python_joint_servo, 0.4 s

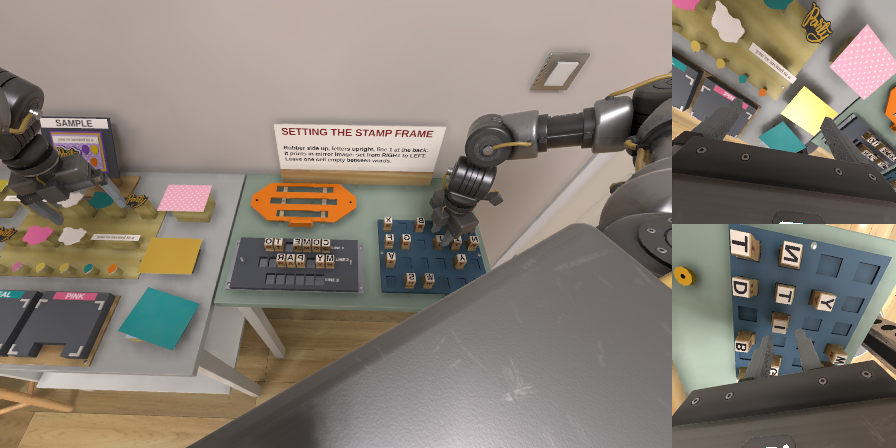R joints 68 72 -100 113 -63 -18 45, 352 -463 67, 0 0 -100, -99 13 0, 33. L joints 94 2 -133 30 -69 38 118, 701 236 205, 1 0 -100, -10 -100 0, 110. Torso joints 838. Base. Head -28 55. Camera 113 -35 716, 50 -27 -82, -47 -88 0
right.servo_j([1.186, 1.256, -1.747, 1.976, -1.105, -0.314, 0.785])
right.gripper.move(0.033)
left.servo_j([1.635, 0.038, -2.325, 0.517, -1.196, 0.671, 2.061])
left.gripper.move(0.110)
torso.move(0.838)
base.move(0.000, 0.000, 0.000)
head.move(-0.495, 0.968)

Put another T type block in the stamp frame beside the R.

right.servo_j([1.142, 1.360, -1.722, 1.919, -1.061, -0.271, 1.011])
left.servo_j([1.633, 0.035, -2.334, 0.510, -1.193, 0.680, 2.061])
base.move(0.000, 0.000, 0.001)
